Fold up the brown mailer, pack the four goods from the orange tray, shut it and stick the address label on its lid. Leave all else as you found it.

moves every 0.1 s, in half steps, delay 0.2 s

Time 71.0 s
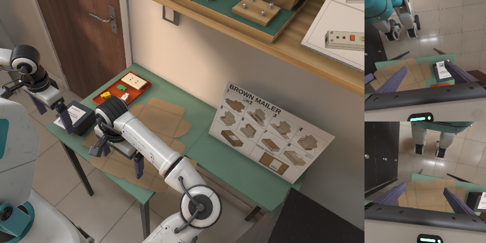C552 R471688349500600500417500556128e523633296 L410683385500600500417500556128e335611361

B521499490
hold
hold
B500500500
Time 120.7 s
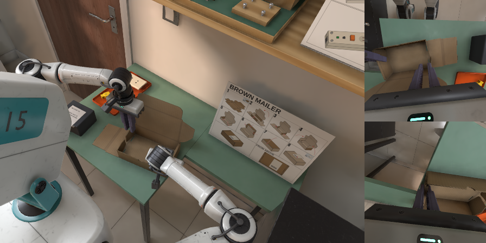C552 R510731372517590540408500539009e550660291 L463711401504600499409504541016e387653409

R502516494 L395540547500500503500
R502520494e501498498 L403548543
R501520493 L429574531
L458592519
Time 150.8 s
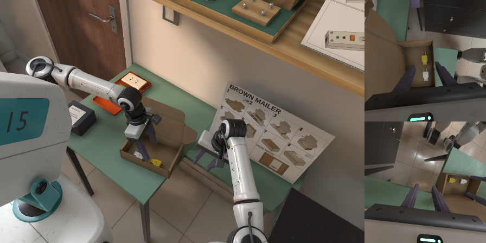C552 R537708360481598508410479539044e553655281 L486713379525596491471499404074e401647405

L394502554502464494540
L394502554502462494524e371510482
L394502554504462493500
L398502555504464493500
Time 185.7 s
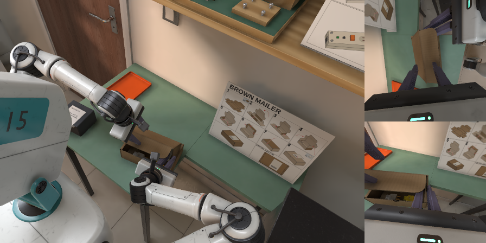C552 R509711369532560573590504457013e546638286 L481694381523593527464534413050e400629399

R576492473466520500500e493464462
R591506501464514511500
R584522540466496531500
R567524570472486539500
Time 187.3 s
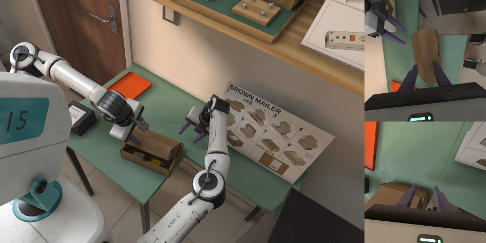C552 R523722403469593517586535464060e531657317 L481694381523594527464534413050e400629399

R419520515
R445514500502500501500
R476506498
hold
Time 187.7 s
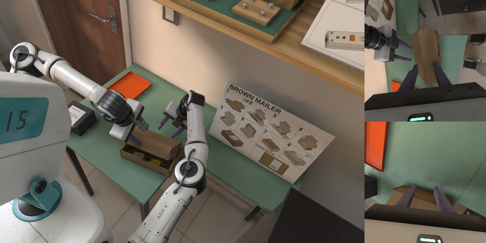C552 R501727410466593514586537464060e521660325 L481694381523593527464534413050e400629399

hold
R501498496503502500500 L501512498
R501498490507502498500 L503524500
R499500489508504496500 L503528500
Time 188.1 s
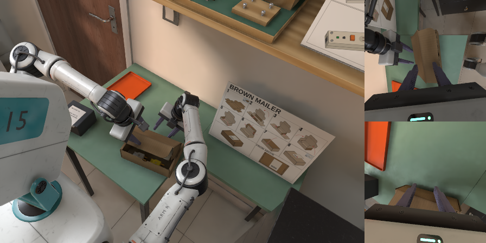C552 R498728409466593515586537464060e522660324 L481694381523593527464534413050e400629399

R498500487507504498500e527480478 L503528500
L502530501
L502532504
R500502500500500500500 L503534505
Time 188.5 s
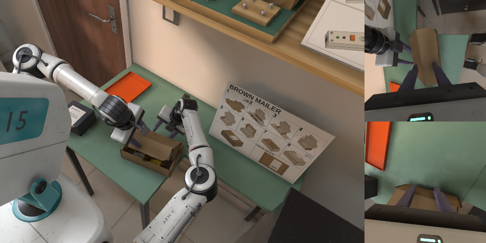C552 R498727407468592521585538464060e529656319 L481699381523594527464534413050e401631400

L504536508
L505534510
L504534511
L504528508
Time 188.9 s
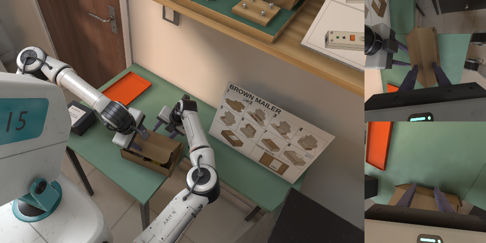C552 R498727407468592521585538464060e529656319 L481706381523594527464534413050e402634401

L502524507
L502522504
L502522501
L500520500
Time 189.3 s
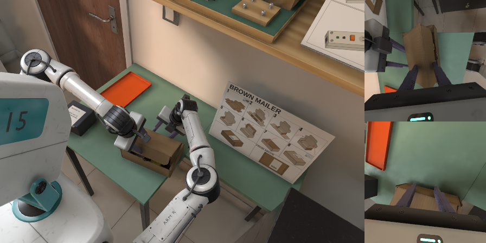C552 R498727407468592521586538464060e529656319 L481712382523594526464533413050e402637402

L500520497
L500524497
L500522497499500502533
L500514500489500507500
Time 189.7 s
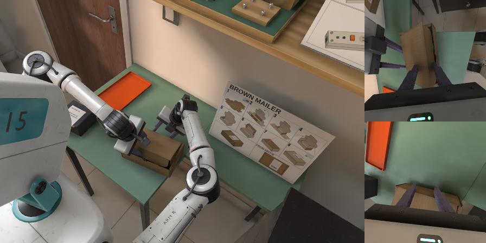C552 R498727407468592521586538464060e529656319 L481716381523593527464534413051e403639402

L503506503480500512500
L502502504476500513500e499510504
L500498500477500512500
L501496498486500507500
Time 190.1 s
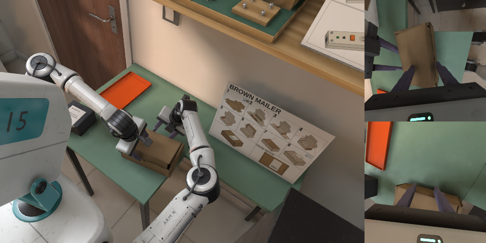C552 R498728407468592521585538464060e529656319 L481719381518596520463526411083e404641403

L500500500
L498510499
L497518497
L498524496
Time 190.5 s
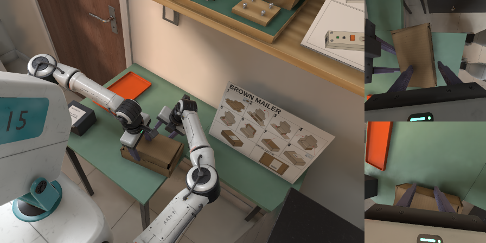C552 R498728407468592521585538464060e529656319 L481718381512599510461514409084e404643403

L498528496
L498528496
L498524496
L498516496499500502500
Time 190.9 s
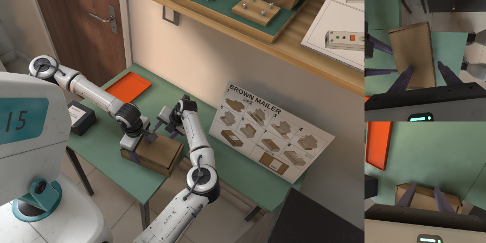C552 R498728407468592521585538464060e529656319 L481722380513599511462515409084e405644404

hold
hold
R508460515500500500470 L494488495496500502476
R515422526498500496500 L491462495
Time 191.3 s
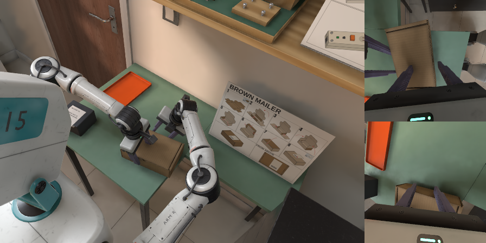C552 R498727407468592521585538464060e529656319 L481724380513598512462516409085e405645404

R508414515497500479500 L491442498
R500428497493502462500 L493438499
R496446489489502451500 L493440505500500500468
R495466488489502451500 L495446509
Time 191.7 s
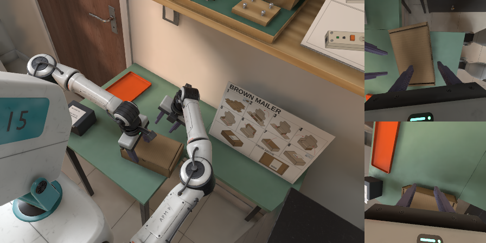C552 R500715410474594520588532464054e524649322 L479717379512599510462514409072e403642403

R498484493495502469500 L496468507
R501494498 L499490502
R503500500498500499500
hold
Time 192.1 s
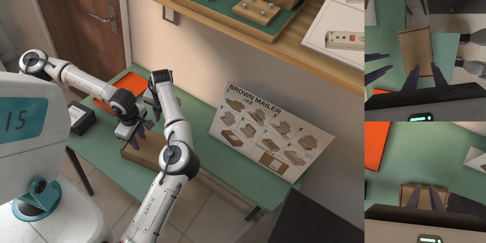C552 R499706408505599513592501461030e512638325 L478706381512599510462514409040e401638403

hold
hold
hold
B499500504
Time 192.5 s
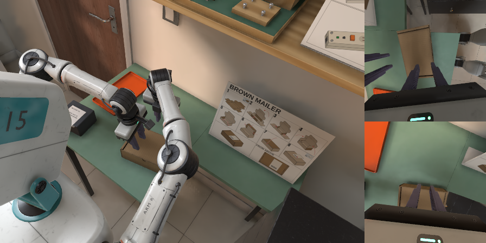C552 R499706408506599513592500461030e511638326 L478706381512599510462514409040e401638403

B494500515
B487500530
R496498499 L497498500 B480499545
R494498500 B475499557
L497500500500498500500 B472498565
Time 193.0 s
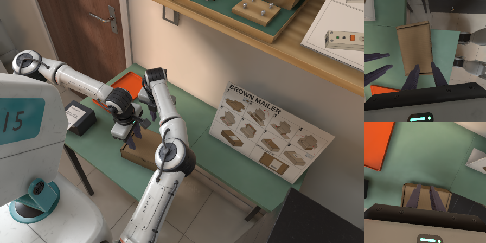C552 R492706409505599513594500465030e508638328 L472706381511599511466514407040e394638399

B471498569
R500500500 B472498568
B474498563
B477499554
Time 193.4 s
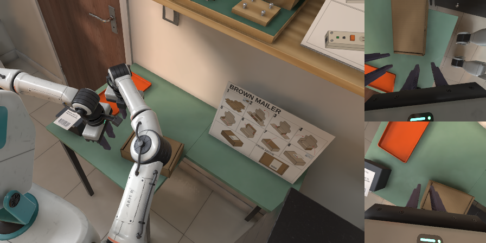C552 R460706410502599513599500484030e491638333 L447706379509599513485514402040e366638381

B482499542
R503500500 B489500527
B496500512
R506502502 L504500501
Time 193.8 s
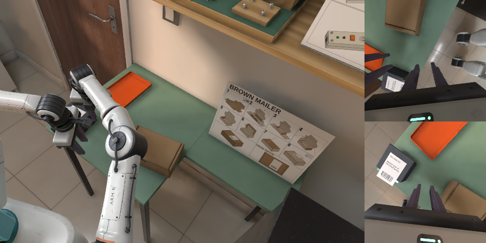C552 R433706406500599514600500501030e477638335 L425706372507599514502514401040e346638362

hold
L501500498500502500500
hold
L499500502
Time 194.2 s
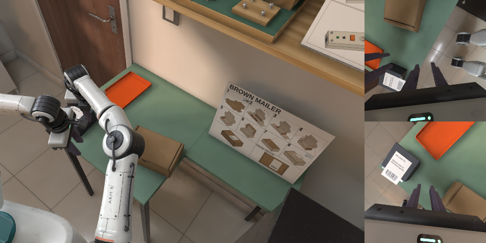C552 R431706405500599514600500503030e476638336 L423706372507599514504514401040e344638359

hold
hold
hold
R543500499500508500500 L477506517520516486497
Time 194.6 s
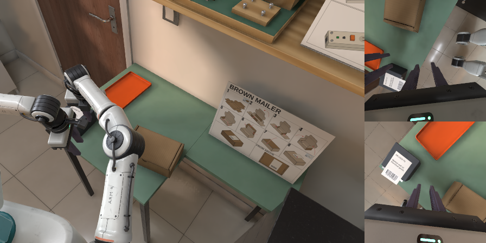C552 R431706405500599514600500503030e476638336 L423706372507599514503514401040e344638359

R587502500500516500500 L456510536540534471500
R602500500500518500500 L448510540545540465500
R599500500500518500500 L449510538544540467500
R601502502500518500500 L452512538546540468500
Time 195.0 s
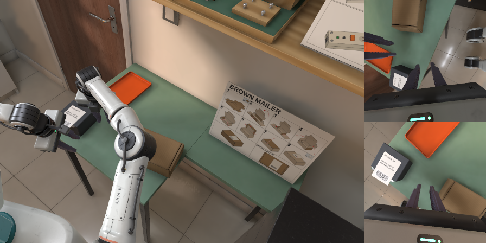C552 R443706405501599514600500495030e484637334 L417707377525592530491534406037e330641357

R594502501500518500500 L453510536544536469500
R558500500498512499500 L469504521527522481500e423560430
R520500498 L489500507e474540475
Le497536497
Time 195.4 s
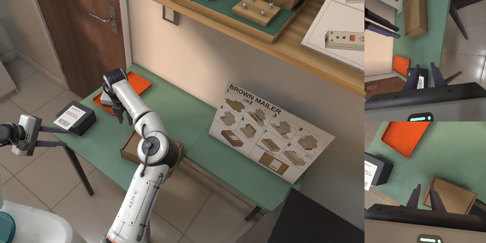C552 R464706405502599514598500482030e498636330 L407710385555570546479565427037e299657340

Re499502502 L502500501500500500500e502540501
Le500548500
Le504544501
Le504538501
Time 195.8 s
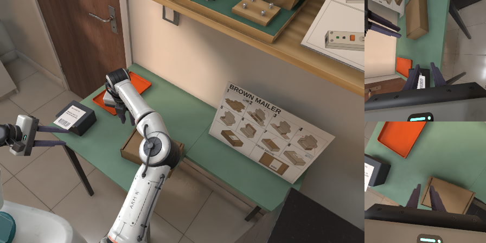C552 R465706405503599514598500482030e499636330 L406709385556569546478566428037e296666337

Le503536500
Le506542500
Le510546501
Le511546499
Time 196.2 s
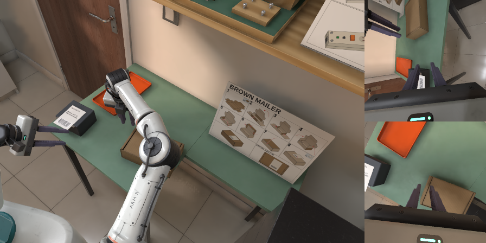C552 R464707405503599514598500482030e499636330 L406709385556569546478566428037e296674337

Le514548499
Le517552499
Le521554500
Le525556498
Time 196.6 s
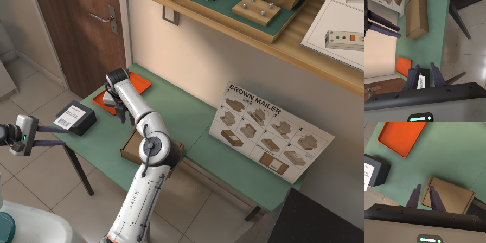C552 R464706405503599514598500482030e499636330 L406709385556569546478566428037e299685337

Le531560497
Le535562496
L502500501e544566495
Le549564495
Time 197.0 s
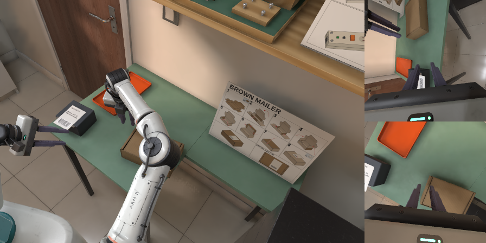C552 R464706405503599514598500482030e499636330 L406710385556569546478566428037e304697336

Le553562493
Le559560492
L500500500e565558492
L500500500500500500493e569554490
